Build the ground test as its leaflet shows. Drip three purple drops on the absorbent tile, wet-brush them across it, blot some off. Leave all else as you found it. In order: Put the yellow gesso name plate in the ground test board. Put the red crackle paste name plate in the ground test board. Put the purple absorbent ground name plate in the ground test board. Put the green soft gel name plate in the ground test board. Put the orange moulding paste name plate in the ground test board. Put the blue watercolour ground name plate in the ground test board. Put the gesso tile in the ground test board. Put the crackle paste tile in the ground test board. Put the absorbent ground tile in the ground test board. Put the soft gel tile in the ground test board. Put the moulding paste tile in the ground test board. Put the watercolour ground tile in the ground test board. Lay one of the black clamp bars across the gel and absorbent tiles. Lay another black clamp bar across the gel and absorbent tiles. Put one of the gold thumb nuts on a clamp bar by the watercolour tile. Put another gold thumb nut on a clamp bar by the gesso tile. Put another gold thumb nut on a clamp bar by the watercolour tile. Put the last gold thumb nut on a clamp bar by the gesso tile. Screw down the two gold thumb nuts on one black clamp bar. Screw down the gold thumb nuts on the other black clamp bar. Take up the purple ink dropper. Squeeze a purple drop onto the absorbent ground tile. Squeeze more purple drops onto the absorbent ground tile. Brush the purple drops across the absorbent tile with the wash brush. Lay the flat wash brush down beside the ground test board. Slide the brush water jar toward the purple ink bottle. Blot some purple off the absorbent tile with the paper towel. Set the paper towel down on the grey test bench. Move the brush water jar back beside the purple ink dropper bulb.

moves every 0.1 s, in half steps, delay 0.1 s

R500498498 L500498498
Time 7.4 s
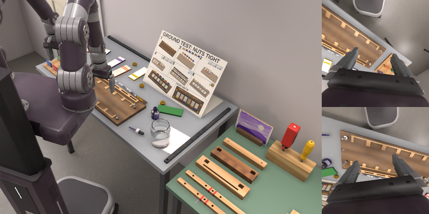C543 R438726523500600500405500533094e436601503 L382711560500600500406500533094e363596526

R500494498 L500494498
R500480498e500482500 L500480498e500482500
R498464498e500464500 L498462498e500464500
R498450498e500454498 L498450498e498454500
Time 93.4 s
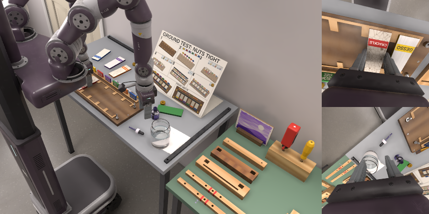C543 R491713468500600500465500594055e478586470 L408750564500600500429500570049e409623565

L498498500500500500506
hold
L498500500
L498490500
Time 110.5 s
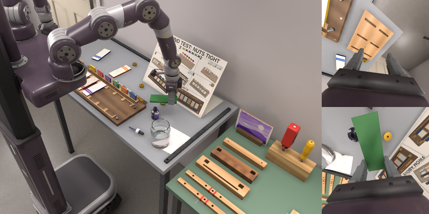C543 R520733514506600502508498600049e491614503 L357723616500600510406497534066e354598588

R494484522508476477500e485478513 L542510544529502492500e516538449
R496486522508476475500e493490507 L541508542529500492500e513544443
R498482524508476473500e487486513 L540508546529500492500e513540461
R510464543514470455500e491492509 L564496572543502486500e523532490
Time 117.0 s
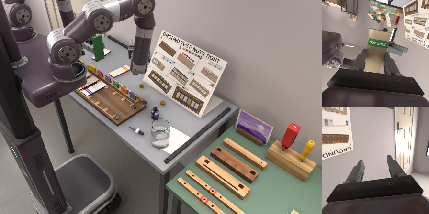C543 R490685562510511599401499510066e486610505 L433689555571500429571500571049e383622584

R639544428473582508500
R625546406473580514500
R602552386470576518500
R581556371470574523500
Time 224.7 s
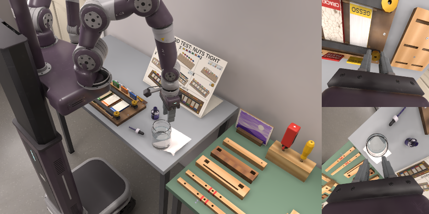C543 R516713462501600500465500594037e492590464 L396743596500600500427500568025e397616598

hold
hold
hold
hold
L498498500500500498512
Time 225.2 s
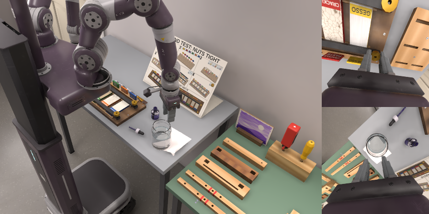C543 R516713462501600500465500594037e492590464 L396743596500600500427500568025e397616598

hold
hold
hold
hold
L500482500
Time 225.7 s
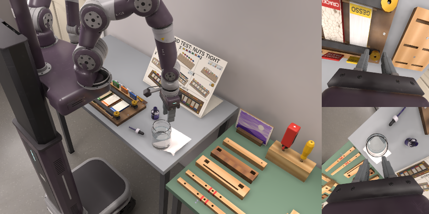C543 R516713462501600500465500594037e492590464 L396743596501600500427500568037e396616598

L498460500
L498452498
L498458496
L498474498
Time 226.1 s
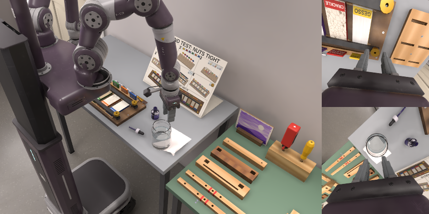C543 R516713463501600500465500594037e492590465 L396736596501600501427500568037e395610596

L498490500
hold
hold
hold
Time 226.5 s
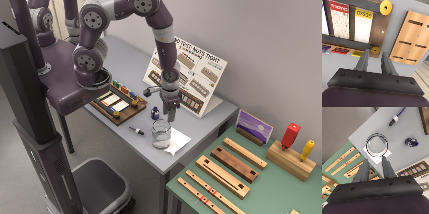C543 R516713462501600500465500594037e492590464 L396733596501600500427500568037e395606595

hold
hold
L500498498
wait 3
B495501500
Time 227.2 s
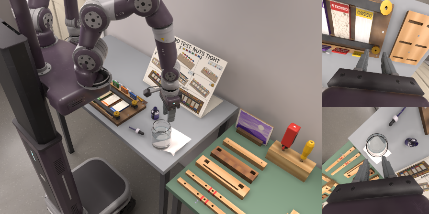C543 R516713462501600500465500594037e492590464 L396733596501600500427500568037e395606594

B485502500
B473504500
B461506501
B450507501
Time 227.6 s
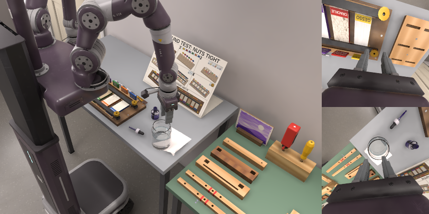C543 R512713459500600500465500594037e487590461 L392733593500600500427500568037e390606591

B443508501
B438509500
B436510500
B435510501
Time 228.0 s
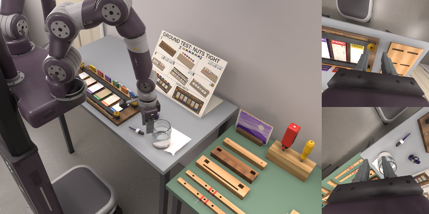C543 R492713445501600500465500594037e469590447 L372733577501600500426500568037e371606577

B438509501
L498500500 B444508501
B452507500
B462506500
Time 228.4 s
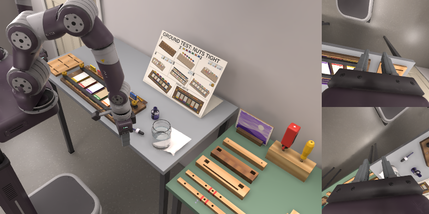C543 R471713429501600500464500593037e448590431 L350733561501600500426500568037e350606561

B474504500
B486502501
hold
hold
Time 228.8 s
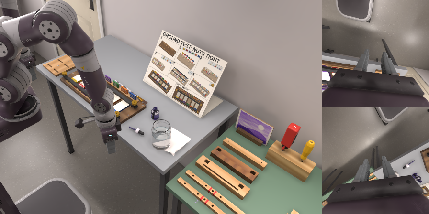C543 R461713421501600500464500593037e438590424 L340733554501600501426500568037e340606553

hold
hold
hold
hold
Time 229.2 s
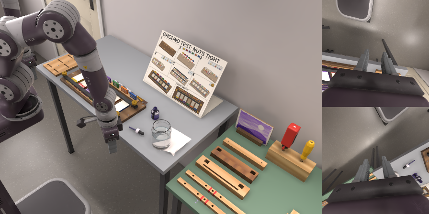C543 R462713422501600500464500593037e438590424 L341733555501600500426500567037e340606553

hold
hold
R503502516500482500500 L511498509500482500500
R503506536500464500500 L523498518500462500500
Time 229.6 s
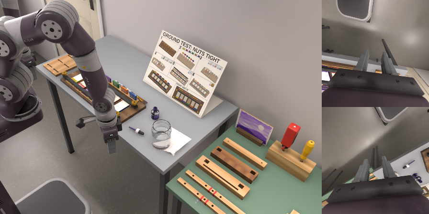C543 R462713422501600500464500593037e438590424 L341733554501600500426500567037e340606553

R507510557500442500500 L536498527500442500500
R510512573500426500500 L545496536500426500500
R511514587500412500500 L555496543500410500500
R514514596500404500500 L560496547500402500503
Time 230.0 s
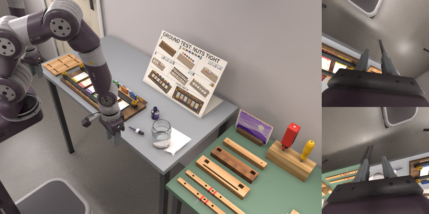C543 R463715433500600500431500572037e441592432 L348733560500600501406500533037e346606553

R513516600502400500500 L564494548500400500500
R511516599502398500503 L564492550500400500500
R511516599502398500500 L564494548502398498500
R511516599502398500500 L562494548500398498500
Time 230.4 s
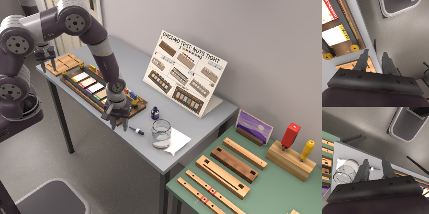C543 R467719457500600499400500499040e443598450 L364732572500600500412500453040e355608554

R513516600504398500500 L562494548500398498500
R513518600504398500500 L564494548500398498500
R513516602502398500500 L564494548502398500500
R513516600502400500500 L564494548502398500500
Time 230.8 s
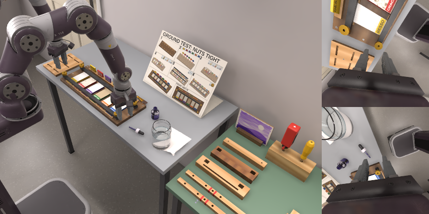C543 R470723475500600499421500438040e443603460 L376731581500600500459500409040e360611554

R513516600502400500500 L562494548500398498500
R513516600502398500500 L560496545500402498503
R513516600504400500500 L553500541502414500500
R512516595504402500500 L543506532502430500500
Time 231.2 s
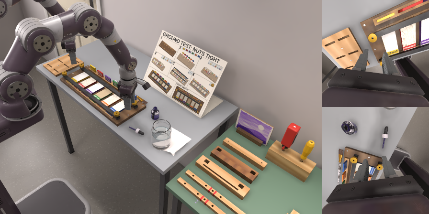C543 R473727497500600499484499401040e442612472 L390730591500600500532499405043e365618555

R511518583502414500500 L525518518502456500500
R508522567502430498500 L509526507502482498500
R505526539502460498500 L500518500
R503528514502484500500
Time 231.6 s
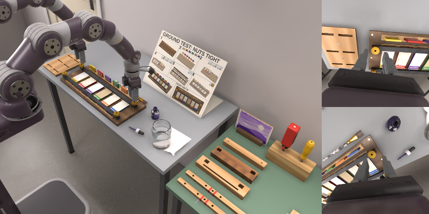C543 R476731515500600499545499411040e442623481 L396734596500600500563500422043e368626556

R500518500
L498498496500500500500
hold
hold
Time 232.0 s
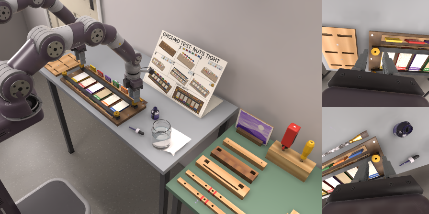C543 R476735517500600499552500414040e442627482 L396735596500600500563500422043e368627557

hold
hold
hold
R498518496502500498500 L498516498
R498536496 L498534500
